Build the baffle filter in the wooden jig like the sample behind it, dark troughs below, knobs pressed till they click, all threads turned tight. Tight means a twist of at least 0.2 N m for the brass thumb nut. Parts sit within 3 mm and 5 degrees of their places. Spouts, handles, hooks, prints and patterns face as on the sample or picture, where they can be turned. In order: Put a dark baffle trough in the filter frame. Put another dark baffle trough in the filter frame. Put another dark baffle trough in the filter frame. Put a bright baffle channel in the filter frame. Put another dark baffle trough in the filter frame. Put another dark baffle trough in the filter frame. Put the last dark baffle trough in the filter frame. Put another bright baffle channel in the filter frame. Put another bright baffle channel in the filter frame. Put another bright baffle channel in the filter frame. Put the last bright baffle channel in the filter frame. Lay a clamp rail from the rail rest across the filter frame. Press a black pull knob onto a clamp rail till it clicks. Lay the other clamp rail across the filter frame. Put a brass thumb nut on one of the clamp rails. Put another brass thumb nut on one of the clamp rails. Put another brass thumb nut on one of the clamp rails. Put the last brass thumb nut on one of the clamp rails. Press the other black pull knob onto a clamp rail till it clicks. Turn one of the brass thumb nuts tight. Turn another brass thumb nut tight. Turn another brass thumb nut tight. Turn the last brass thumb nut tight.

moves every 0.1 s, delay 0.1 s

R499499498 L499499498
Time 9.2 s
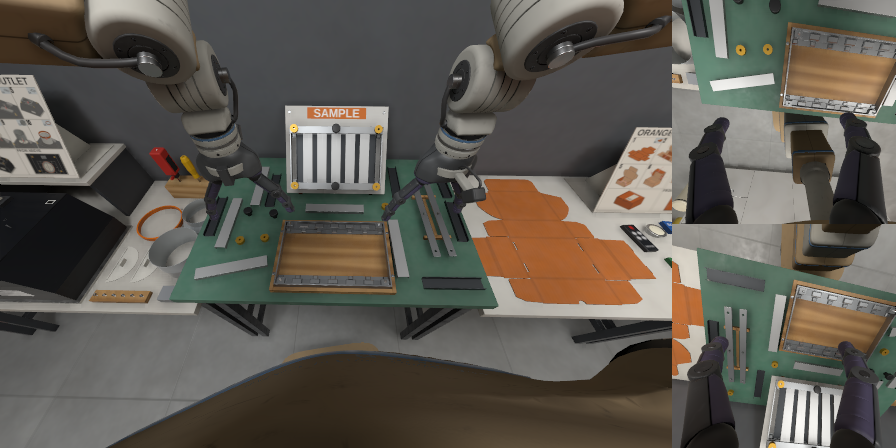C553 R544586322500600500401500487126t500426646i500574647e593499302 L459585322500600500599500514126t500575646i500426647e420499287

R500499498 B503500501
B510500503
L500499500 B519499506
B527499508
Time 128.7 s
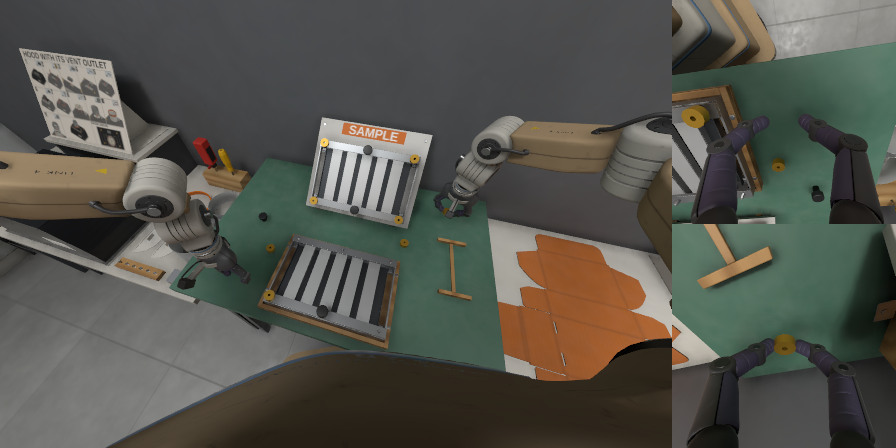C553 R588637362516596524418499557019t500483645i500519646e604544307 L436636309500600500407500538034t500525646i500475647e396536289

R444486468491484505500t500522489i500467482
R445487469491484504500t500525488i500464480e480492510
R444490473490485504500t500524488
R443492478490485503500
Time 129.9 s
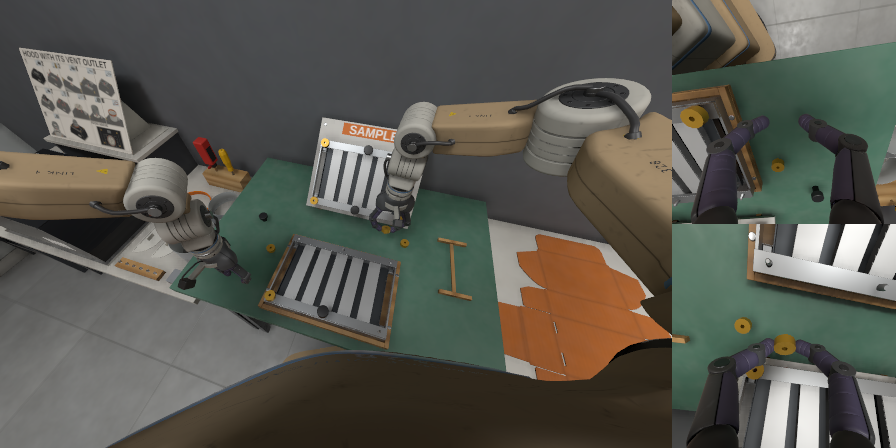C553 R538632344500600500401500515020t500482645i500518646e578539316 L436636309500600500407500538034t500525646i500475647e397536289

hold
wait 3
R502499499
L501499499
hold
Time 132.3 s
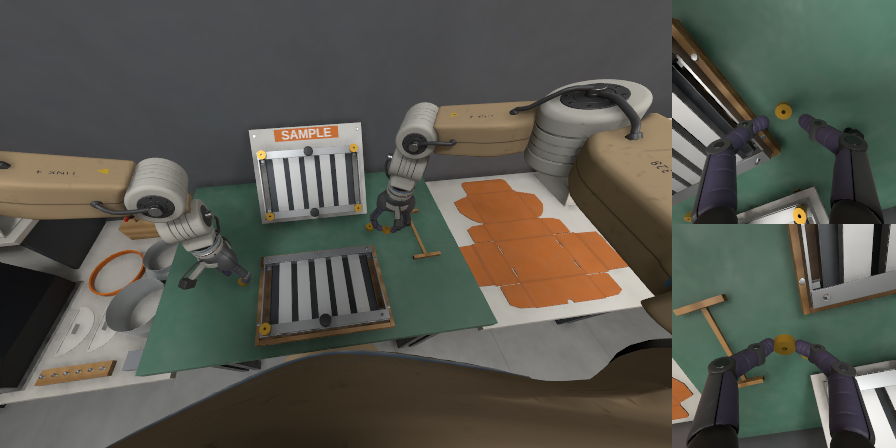C553 R539632344500600500401500515020t500482646i500518646e579539316 L437636309500600500407500538034t500525646i500475647e397536289

hold
hold
hold
R498497496502497500500 L500501500
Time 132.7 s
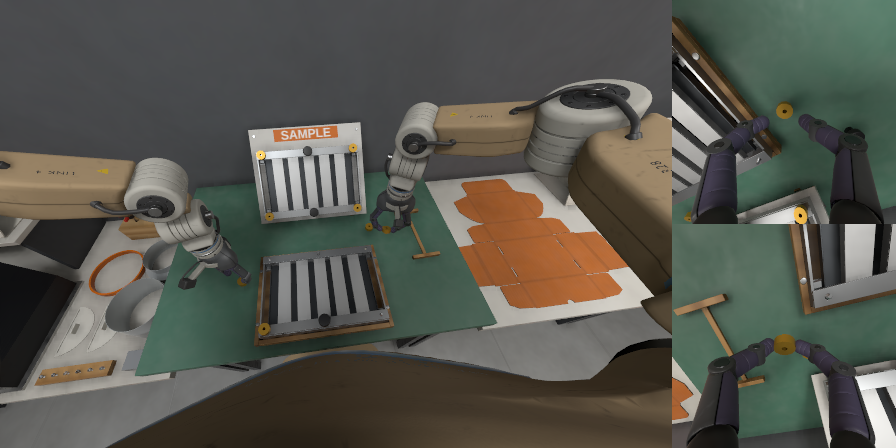C553 R538632344499600500401500515020t500482646i500518646e578539316 L437636309500600500407500538034t500525646i500475647e397536289

R494496493505493500500 L501503500
R486493486511485500500 L501506500500501500500
R479491479516478500500 L501506500
R475490475519474501500
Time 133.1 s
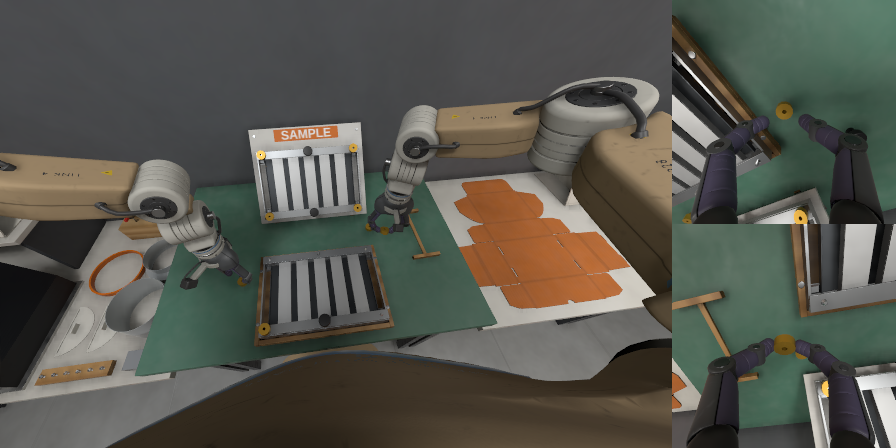C553 R536631342499600507400499505020t500482646i500518646e580538316 L437637309500600500408500538034t500525646i500475647e397537289

R476492477518475502500t500513495i500481492 L500500499
R480497480516478504500t500515494i500478490
R486503485513484504500t500511496i500483494
R493504491509491503500
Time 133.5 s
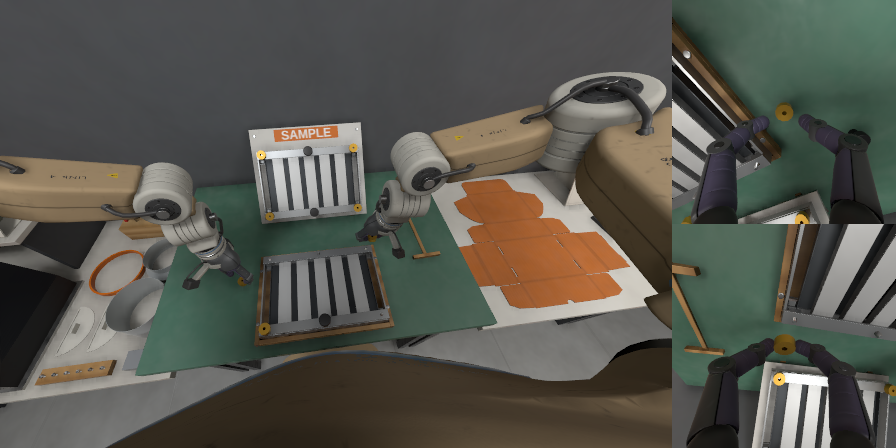C553 R526628334490595531405500470019t500482646i500518646e580538316 L437639310500600500408500539034t500525646i500475647e398538289

R497502495505496502500
R499500498
hold
hold
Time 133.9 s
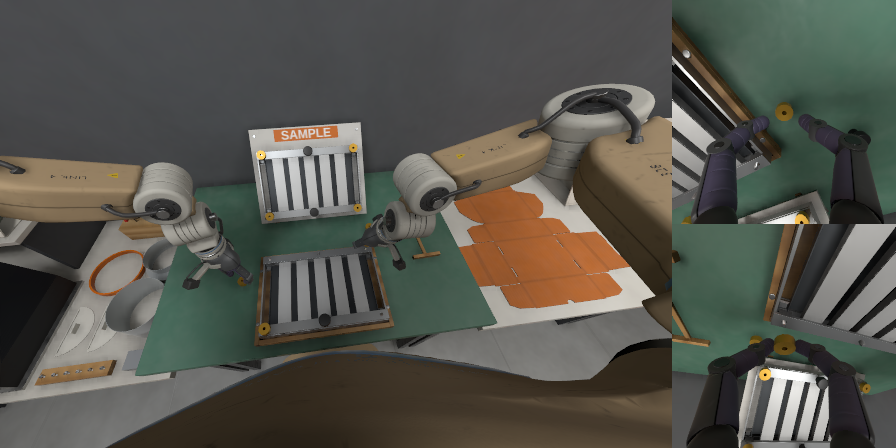C553 R523630332484591538408500462020t500482646i500519646e581540316 L437639310500600500408500539034t500525646i500475647e398538289

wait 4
R501500499
R501502499
R501506499
R501509499499499500500
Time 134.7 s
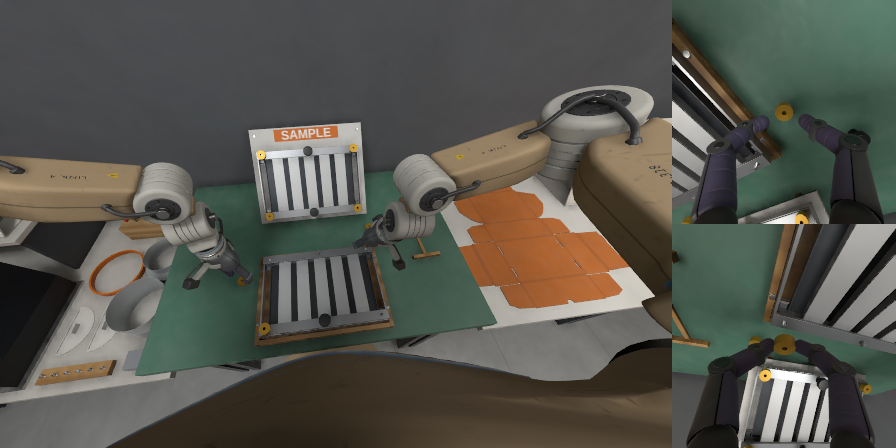C553 R523631332484591538407500462020t500482646i500519646e581541316 L437639310500600500408500539034t500525646i500475647e398538289

R501509500
R501508500e498503499
R501507499e497503499
R500505499500500500500
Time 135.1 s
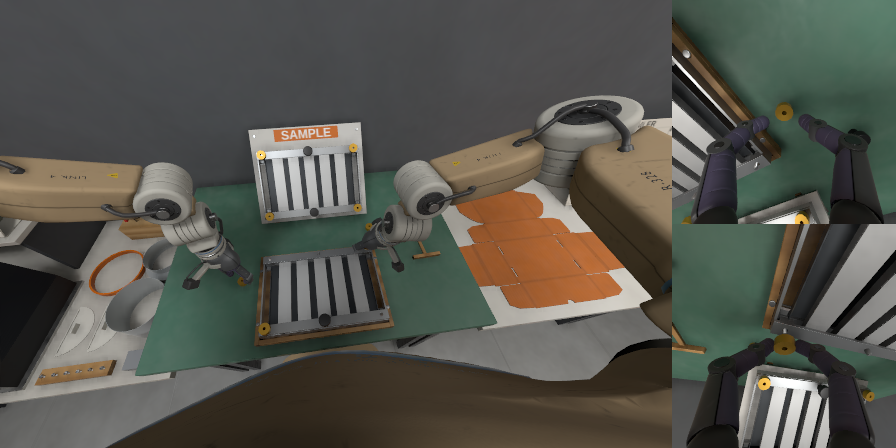C553 R524635332484592537408500461020t500482646i500519646e581543315 L437639310500600500408500539034t500525646i500475647e398538289

R501503498
R501502498
R501501499
Rt500513495i500481492
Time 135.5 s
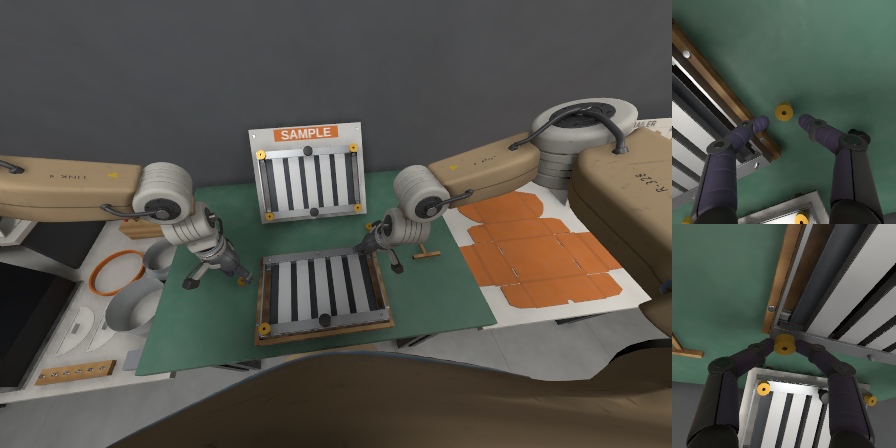C553 R524637332484592537408500461020t500482646i500519646e581544315 L437638310500600500408500539034t500525646i500475647e398538289

Rt500515494i500477490
Rt500518493i500473488
Rt500520491i500470485
Rt500522489i500467482
Rt500524488i500464480
hold
Rt500518492i500471486
R500499498t500506498i500490497 L500500499
Rt500499500i500501500 L501503500
Rt500497500i500503500 L501508500
